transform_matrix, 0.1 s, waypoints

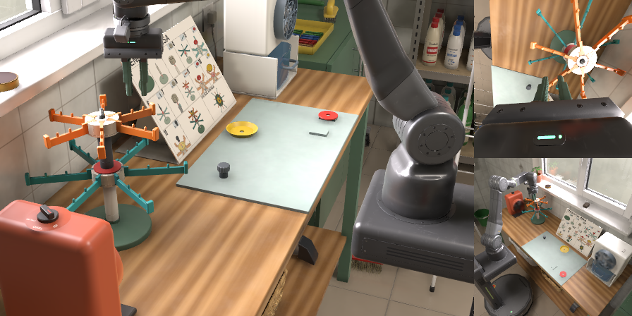R 625 170 329, 0 0 -100, 93 37 0, 18. Base. Camera 2 1255 859, 31 -82 -49, -94 -35 1
matrix: -0.368 0.930 0.002 0.625 0.930 0.368 0.000 0.170 0.000 0.002 -1.000 0.329; gripper: 0.018
base: 0.000 0.000 0.000

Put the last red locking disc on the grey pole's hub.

matrix: -0.182 0.983 0.003 0.592 0.983 0.182 0.001 0.081 0.001 0.004 -1.000 0.320; gripper: 0.055
base: -0.001 -0.001 0.000
